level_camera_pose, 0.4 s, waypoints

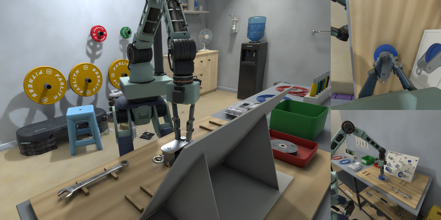R 49 337 662, 0 100 0, 91 0 -42, 27. Base. Camera 424, -1 35 94, 100 4 0
R512584416500600500591500458027 B500500500

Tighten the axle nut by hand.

R512584416500600499591500542027
